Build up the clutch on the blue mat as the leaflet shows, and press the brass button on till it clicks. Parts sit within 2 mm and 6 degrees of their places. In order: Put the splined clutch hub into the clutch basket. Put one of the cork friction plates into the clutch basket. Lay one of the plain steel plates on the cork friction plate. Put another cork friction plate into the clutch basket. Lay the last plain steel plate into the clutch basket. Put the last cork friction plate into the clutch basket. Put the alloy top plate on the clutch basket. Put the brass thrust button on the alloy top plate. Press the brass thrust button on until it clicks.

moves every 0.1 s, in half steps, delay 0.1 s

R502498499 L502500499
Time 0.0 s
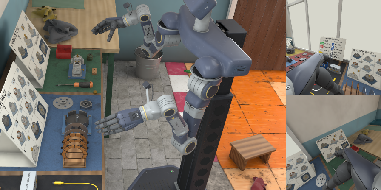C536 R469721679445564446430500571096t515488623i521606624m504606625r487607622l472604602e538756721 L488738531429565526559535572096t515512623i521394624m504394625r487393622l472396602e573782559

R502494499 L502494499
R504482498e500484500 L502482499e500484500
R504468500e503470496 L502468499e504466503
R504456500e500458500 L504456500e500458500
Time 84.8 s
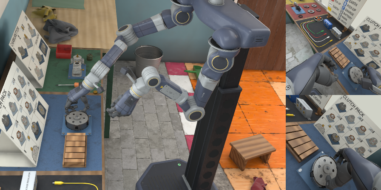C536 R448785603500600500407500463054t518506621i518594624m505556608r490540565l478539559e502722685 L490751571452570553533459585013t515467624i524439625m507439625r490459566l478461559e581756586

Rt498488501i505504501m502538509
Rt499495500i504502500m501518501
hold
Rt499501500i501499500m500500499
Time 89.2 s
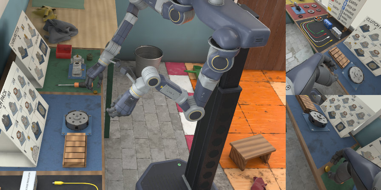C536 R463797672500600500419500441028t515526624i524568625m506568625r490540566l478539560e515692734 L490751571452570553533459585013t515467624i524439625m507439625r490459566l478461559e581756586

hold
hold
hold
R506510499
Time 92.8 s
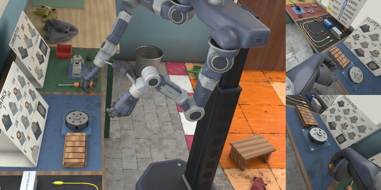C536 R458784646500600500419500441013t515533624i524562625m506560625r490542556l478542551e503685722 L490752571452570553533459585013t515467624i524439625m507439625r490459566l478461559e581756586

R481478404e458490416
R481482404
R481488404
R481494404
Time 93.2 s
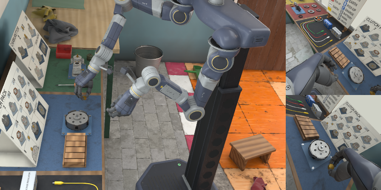C536 R453780625500600500419500441013t515533624i524562625m506560625r490542556l478542551e495683704 L490751571452570553533459585013t515467624i524439625m507439625r490459566l478461559e581756586

R482504406e482516411
R482512415e488516410
R487522439e496526435
R494528465501500502500
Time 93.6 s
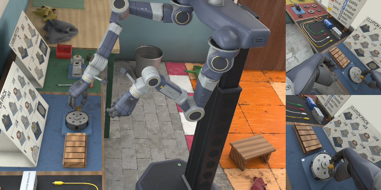C536 R449782605500600500419500441013t515533624i524562625m506560625r490542556l478542551e491686685 L490751571452570553533459585013t515467624i524439625m507439625r490459566l478461559e581756586

R500522487
hold
R501498502
hold
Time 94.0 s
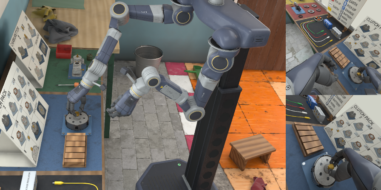C536 R448786602500600501419500441013t515533624i524562625m506560625r490542556l478542551e491690679 L490752571452570553533459585013t515467624i524439625m507439625r490459566l478461559e582756586

hold
R503502501t501520493r500501500
R501506502
R501508502498500501500
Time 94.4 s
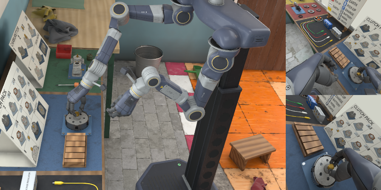C536 R448786602500600500419500441013t515533624i524562625m506560625r490543556l478542551e491691679 L490752571452570553533459585013t515467624i524439625m507439625r490459566l478461559e581756586

R503508501
R503506501
R503506501
R502506499
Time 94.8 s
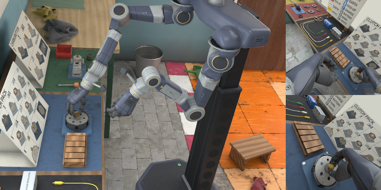C536 R448788602500600500419500441013t515533624i524562625m506560625r490543556l478542551e491692679 L490751571452570553533459585013t515467624i524439625m507439625r490459566l478461559e581755586

hold
hold
R502498499t501516495i499493497m500494497
R502496499t500505498i500497499m500498499
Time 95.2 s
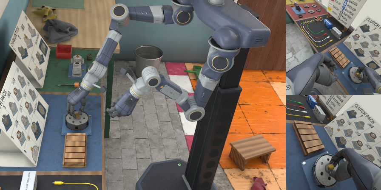C536 R448788602500600500419500441013t514532624i524561625m506560625r490543556l478542551e491693679 L490751571452570553533459585013t515467624i524439625m507439625r490459566l478461559e581756586

R502494499t500499500i500501500m500501500
R503492501t500498500i500502500m500502500
R503490501t500499500i500503500m500502500
R501488502t500501500i500499500m500499500
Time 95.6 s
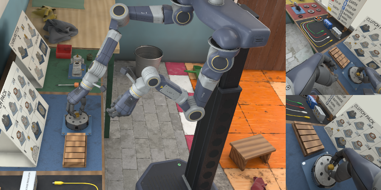C536 R448788602500600500419500441018t514530624i524563625m506562625r490543556l478542551e491693680 L490752571452570553533459585013t515467624i524439625m507439625r490459566l478461559e581756586

R501486502t500502500
R503486501t501505500m500497500r500497510l501497509
R503488501t501503499i499500500m500499499
R503492501t501508498i499497499m500496498r500498507l500498506
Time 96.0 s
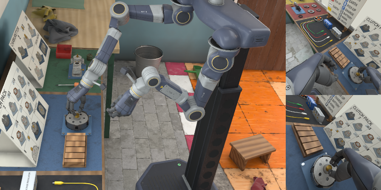C536 R448785602500600500419499441014t515533624i524562625m506560625r490541561l479540555e491691680 L490751571452570553533459585013t515467624i524439625m507439625r490459566l478461559e581756586

R503498501t500504500i500496500m500497500r500500503l500500502
Rt500502501m500496501
R503502501t500501501m500497501
R504504500t500503500i500496500m500495500
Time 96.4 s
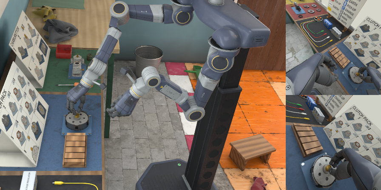C536 R448785602500600500419500441006t515537624i524558625m506556625r490540566l479539559e491690681 L490752571452570553533459585013t515467624i524439625m507439625r490459566l478461559e581756586

R504506500t500504500m500495500e499500489
R502508499t500504500i500496500m500496500
R500508500t500504500i500496500
R504512503i500496500
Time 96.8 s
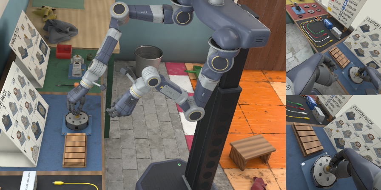C536 R448786602500600500419499441000t515539625i524554625m506551625r490540566l479539559e491691679 L490751571452570553533459585013t515467624i524439625m507439625r490459566l478461559e581756586

R504516503t500506498i499499499m500498499
R503518501t501514495i499495498m499494497r500500498l500501498
R503520501t502522491i498492496m499491495r500500497l501500497
Rt502523490i498492497m499491495
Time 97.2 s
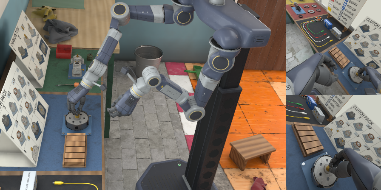C536 R448786602499600499419499441000t515541624i523551624m506549624r490540565l479539558e491691679 L490751571451570553533459585013t515467624i524439625m507439625r490459566l478461559e581756586

R501522502r500500497l501500498
Rr500500497l500500498
Rt503522491l500500498
Rr500500497l500500498
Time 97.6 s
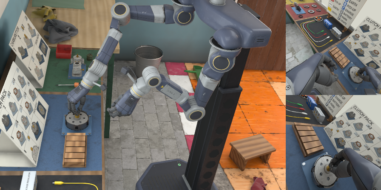C536 R449786602500600499419499441000t514542624i523551624m506548624r490540562l479539555e491692679 L490751571451570553533459585013t515467624i524439625m507439625r490459566l478461559e581756586

R499518503
R501502502t502515494i499496498m500497498r499500500l501500500
R501482502t501504498i500501500m500503500r500500502l500500503
R504456507496502506500t500491500i501508500m501511501r500501505
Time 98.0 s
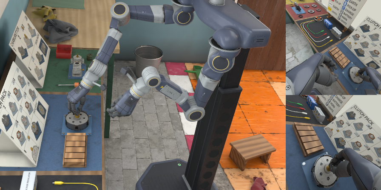C536 R448786602500600500419500441000t515544624i523551624m506549624r490540560l479539554e491691679 L490752571452570553533459585013t515467624i524439625m507439625r490459566l478461559e581756586

R515438517493506513500t500493501i501505501m500507501r500501504l500499503e500470545
R530432532488508520500t500489501i501509501m500511501r500501503l500500502
R539432546486508525500t500494501i500505501m500505501r500500502l500500502
R542434553482508527500t500492500i500507500m500508500
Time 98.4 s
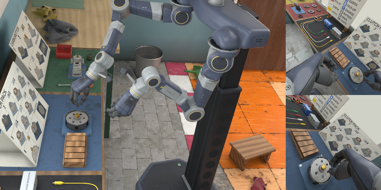C536 R452773607488599493417486445010t515535624i524559625m506560625r490541565l479539558e491687690 L490751571452570553533459585013t515467624i524439625m507439625r490459566l478461559e581756586

R540438554482510527500t500497500i500503500m500503500l500500502e532524596
R534450546488508520500t500493500i500506500m500506500e530516572
R527466531493504513500e522510549
R517482516i500504500
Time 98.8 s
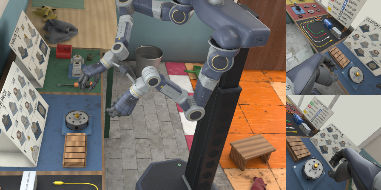C536 R459760617471594483418466453023t515528624i524566626m506566625r490540566l478539560e498691710 L490751571452570553533459585013t515467624i524439625m507439625r490459566l478461559e581755586

hold
R502500499500500500500
hold
hold
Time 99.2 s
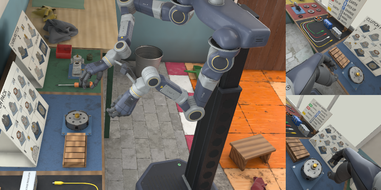C536 R460759618469594483419465454028t515525625i524568626m506568625r490540566l478539560e499692713 L490751571452570553533459585013t515467624i524439625m507439625r490459566l478461559e581756586

hold
hold
R503502501
R504502503
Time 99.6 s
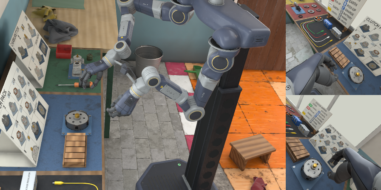C536 R460759619469594483419465454028t515525625i524568626m506568625r490540566l478539560e499692713 L490751571452570553533459585013t515467624i524439625m507439625r490459566l478461559e581756586

hold
hold
hold
hold
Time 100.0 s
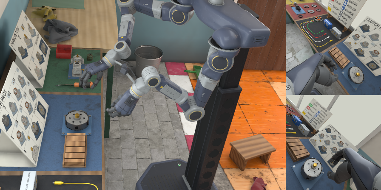C536 R460759619469594483419465454028t515525625i524568626m506568625r490540566l478539560e499692714 L490751571452570553533459585013t515467624i524439625m507439625r490459566l478461559e581756586

hold
hold
hold
hold
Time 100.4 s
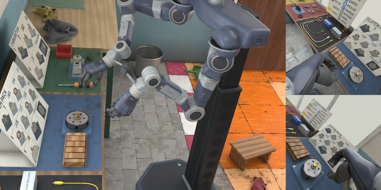C536 R460759619469594483419465454028t515525625i524568626m506568625r490540566l478539560e499692714 L490751571452570553533459585013t515467624i524439625m507439625r490459566l478461559e581756586

hold
hold
hold
hold
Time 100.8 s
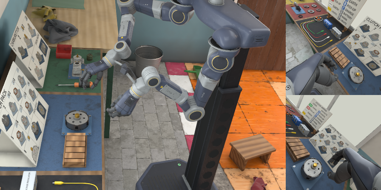C536 R460759619469594483419465454028t515525625i524568626m506568625r490540566l478539560e499692714 L490751571452570553533459585013t515467624i524439625m507439625r490459566l478461559e581756586

hold
hold
hold
hold
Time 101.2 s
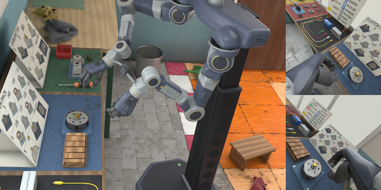C536 R460759619469594483419465454028t515525625i524568626m506568625r490540566l478539560e499692714 L490751571452570553533459585013t515467624i524439625m507439625r490459566l478461559e581756586

done
